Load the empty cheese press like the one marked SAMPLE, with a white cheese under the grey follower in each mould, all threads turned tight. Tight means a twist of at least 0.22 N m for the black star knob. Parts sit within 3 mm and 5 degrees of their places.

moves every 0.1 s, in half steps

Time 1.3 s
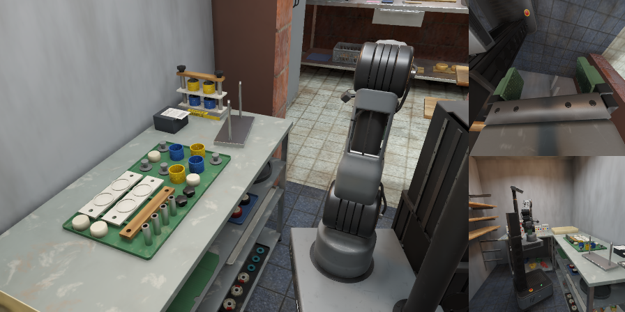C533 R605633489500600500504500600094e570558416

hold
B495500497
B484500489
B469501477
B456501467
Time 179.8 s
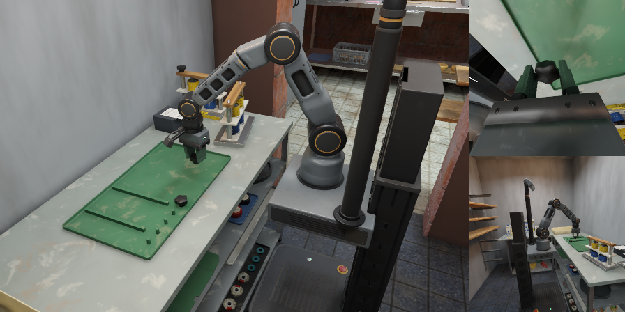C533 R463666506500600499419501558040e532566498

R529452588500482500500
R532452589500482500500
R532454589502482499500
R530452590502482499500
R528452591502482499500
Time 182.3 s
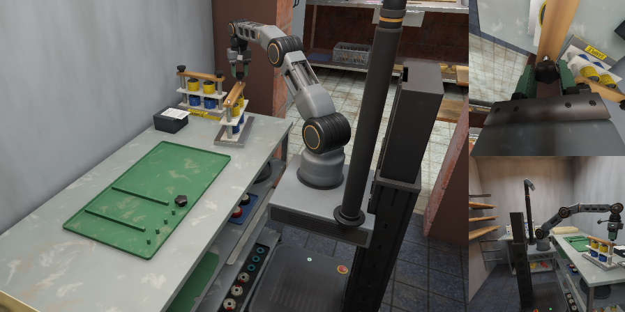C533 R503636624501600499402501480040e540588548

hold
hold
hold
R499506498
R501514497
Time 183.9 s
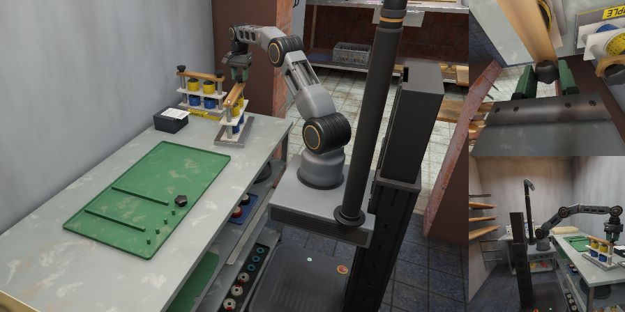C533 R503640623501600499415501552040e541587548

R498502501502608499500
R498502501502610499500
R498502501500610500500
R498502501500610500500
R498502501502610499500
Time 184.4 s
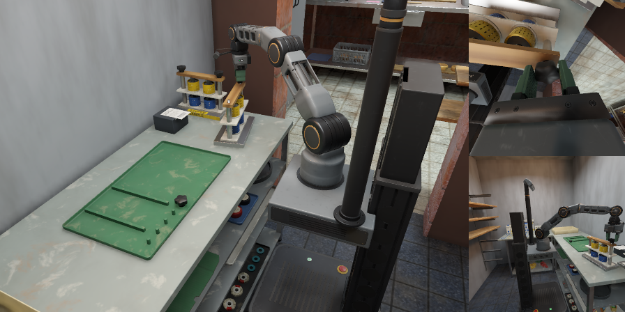C533 R503640623501600499490501599040e541587548

R498502501502608499500
R498502501502608499500
R498502501502610499500
R498502501502610499500
R498502501502608499500
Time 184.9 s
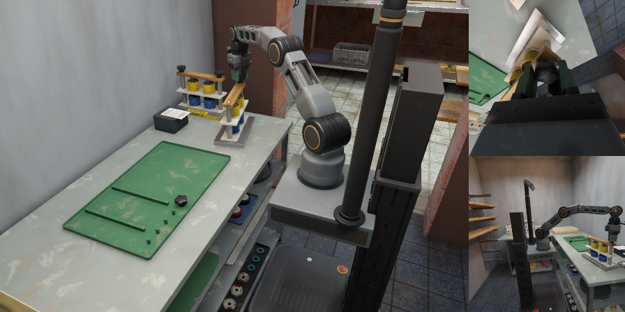C533 R503640623501600499580500560040e541587548

R498502501502610499500
R498502501502610499500
R498500501502608499500
R498500501502608499500
R498500501502610499500
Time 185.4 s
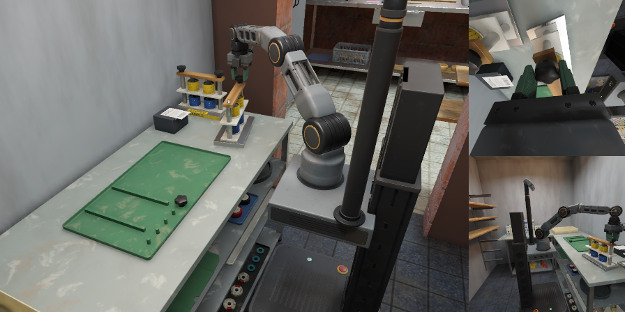C533 R503640623500600500588500453040e541587548

R498500501501610497500
R498500501499608498500
R498500501500608500500
R498500501500610500500
R498500501500610500500
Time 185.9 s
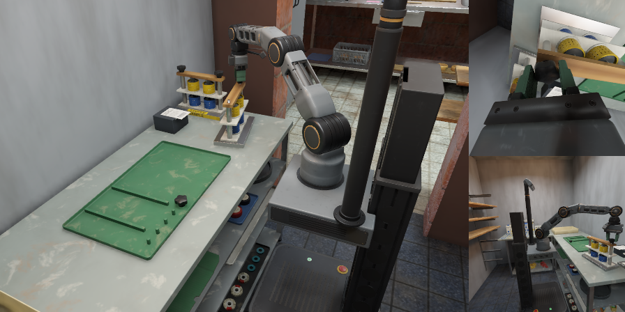C533 R503640623501600500505500400040e541587548

R498500501500608500500
R498500501500608500500
R498500501502602499510
R498500501502564499509
R498500501500526500500
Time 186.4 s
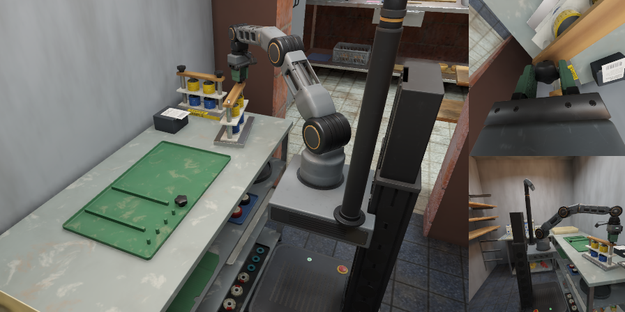C533 R503640623501600500426500433040e541587548

hold
hold
hold
hold
hold
R502500499500454500500
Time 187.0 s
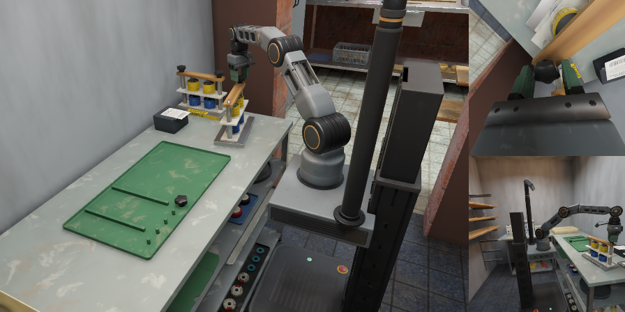C533 R503640623501600500424500435049e541587548

R502500499500408500500
R500500500500392500500
R498498501500392500500
R500498500500392500500
R500500500498392501500
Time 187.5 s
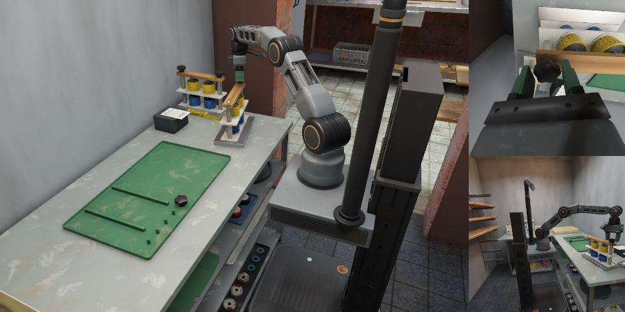C533 R503640623501600500510500400049e541587548

R500500500498390501500
R500500500500390500500
R500500500500392500500
R500500500500392500500
R500500500500390500500
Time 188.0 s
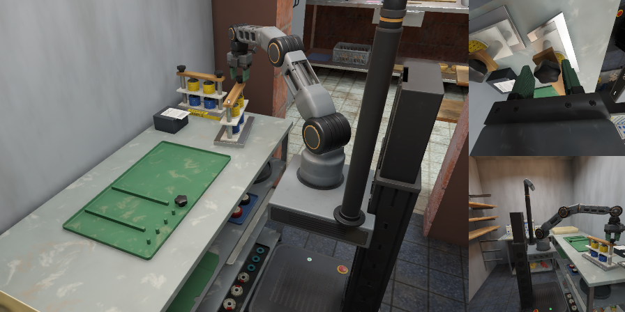C533 R503640623501600500591499458049e541587548

R500500500500392500500
R500500500500392500500
R500500500500390500500
R500500500500390500500
R500500500499392498500
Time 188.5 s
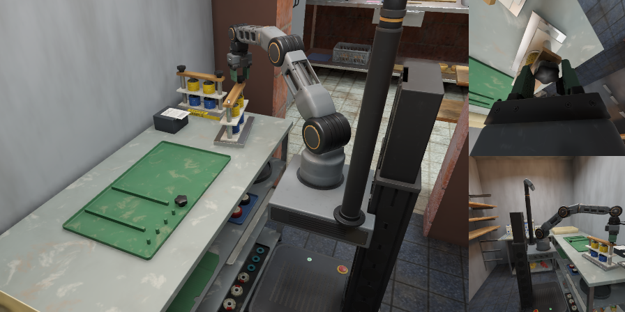C533 R503640623500600500582500557049e541587548

R500500500499392498500
R499500498498392501500
R500500500498392501500
R500500500500392500500
R500500500500392500500
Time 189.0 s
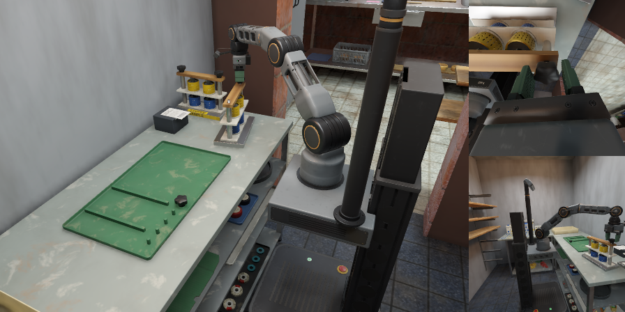C533 R503640623501600499494501600049e541587548

R500500500500390500500
R500500500500390500500
R500500500500392500500
R500498500500392500500
R500500500500392500500
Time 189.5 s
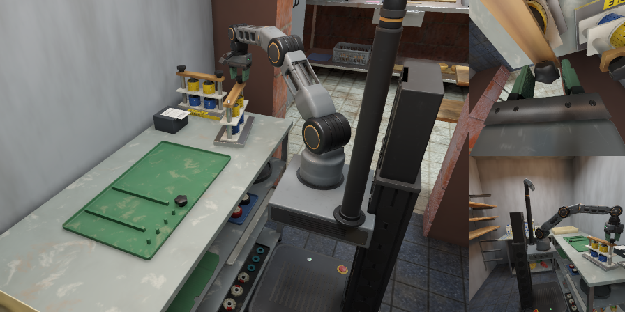C533 R503640623501600500411501545049e541587548

R500500500498392501500
R500500500498400501486
R500502500500438500500
R500502500500486500500
R500502500500544500500
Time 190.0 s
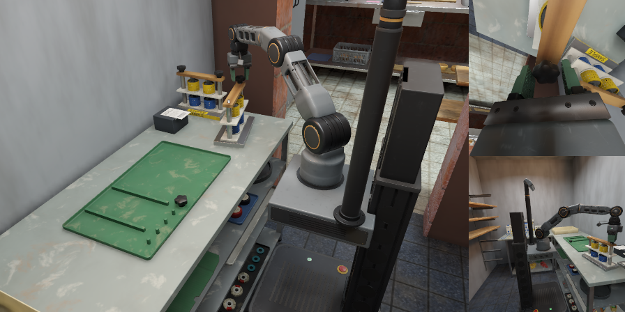C533 R503640623501600499402501480046e541587548

R500502500500588500500
R499502498500606500500
R499500498500608500500
R497500499500610500500
R497500499502610499500
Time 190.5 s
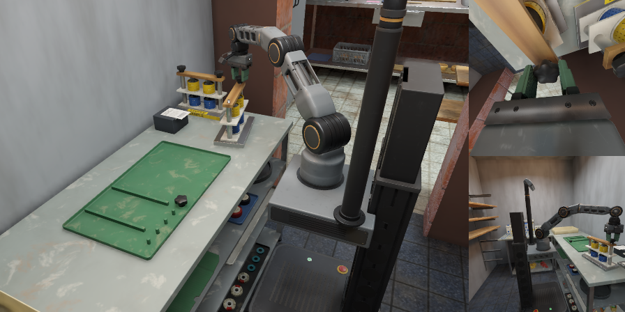C533 R503640623500600499426501567040e541587548

R497500499502610499500
R497500499500608500500
R497500499500608500500
R496500500500608500500
R496500500500608500500
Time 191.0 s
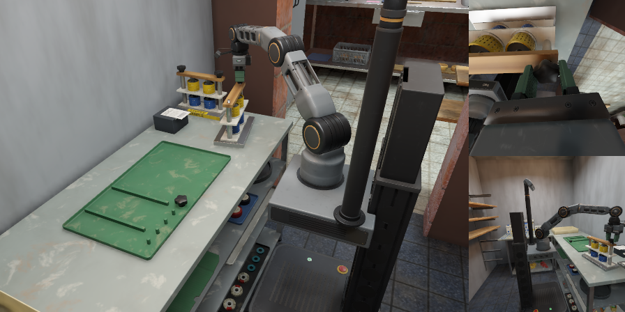C533 R503640623501600499520501598040e541587548

R496500500502608499500
R497500502502608499500
R497500502502608499500
R497500502502610499500
R497500502502610499500
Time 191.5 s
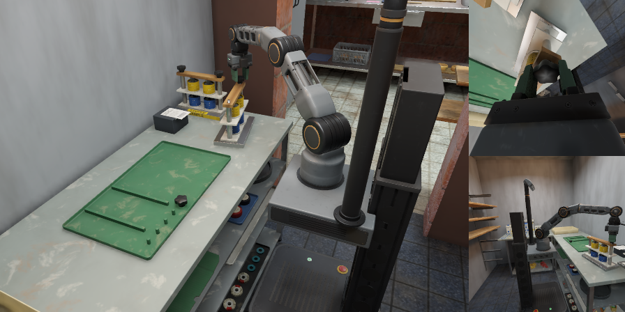C533 R503641623501600499594500533040e541587548

R497500502502608499500
R499500503502608499500
R499500503502610499500
R499500503502610499500
R499500503502608499500
